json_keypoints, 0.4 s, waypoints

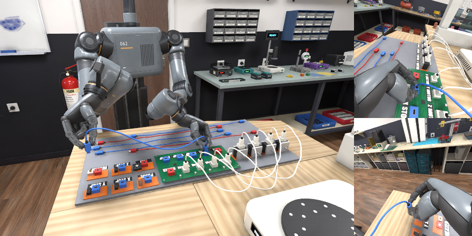R 635 -331 177, 71 6 -70, -15 -96 -24, 0, tips 14 35 123, 24 58 125, 6 45 63, -14 43 57. L 636 53 48, 70 -8 -71, 12 -97 23, 0, tips 13 -35 122, 24 -56 124, 6 -45 63, -14 -43 56. Base. Camera 1139 -344 444, -80 44 -41, 49 87 -1
{"right": {"points": [549.9, -337.9, 261.7, 636.4, -320.9, 179.7, 633.3, -340.1, 174.9], "thumb": [14.1, 34.6, 123.0], "index": [24.5, 57.7, 124.5], "middle": [5.6, 44.8, 63.5], "ring": [-13.5, 42.5, 56.5]}, "left": {"points": [551.8, 62.8, 133.9, 636.7, 43.4, 50.7, 634.3, 62.7, 46.2], "thumb": [12.7, -34.8, 122.5], "index": [24.3, -55.7, 124.3], "middle": [5.6, -44.7, 63.3], "ring": [-13.6, -43.2, 56.3]}, "base": [0.0, 0.0, 0.000]}

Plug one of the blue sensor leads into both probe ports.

{"right": {"points": [551.3, -337.9, 261.1, 637.3, -320.5, 178.8, 634.3, -339.7, 174.0], "thumb": [18.4, 45.8, 119.8], "index": [23.4, 46.9, 120.3], "middle": [5.6, 44.3, 63.6], "ring": [-13.3, 41.5, 57.5]}, "left": {"points": [555.6, 65.0, 121.8, 639.0, 45.1, 37.2, 636.2, 64.3, 32.4], "thumb": [19.9, -59.2, 112.8], "index": [22.3, -33.2, 112.6], "middle": [5.6, -44.7, 63.2], "ring": [-13.5, -43.3, 56.3]}, "base": [0.5, 0.0, -0.001]}
